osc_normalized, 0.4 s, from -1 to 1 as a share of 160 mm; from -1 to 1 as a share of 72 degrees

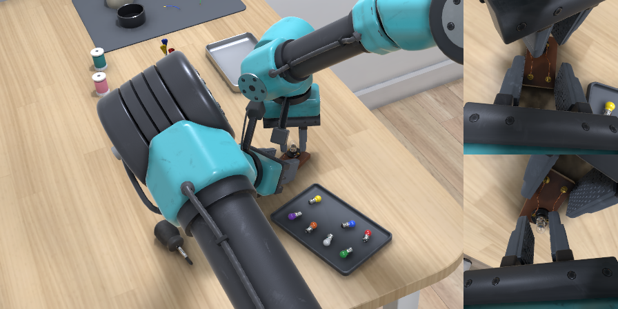R 749 -12 43, 0 0 -100, 43 90 -1, 22. L 723 28 23, 39 -75 -53, -89 -46 0, 39. Camera -116 383 873, 71 -23 -67, -39 -92 -9

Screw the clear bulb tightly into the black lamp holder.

[-0.010, -0.024, 0.149, 0.071, -0.033, -0.001, 0.18, -0.002, -0.001, 0.002, 0.000, 0.000, 0.000, -0.19]
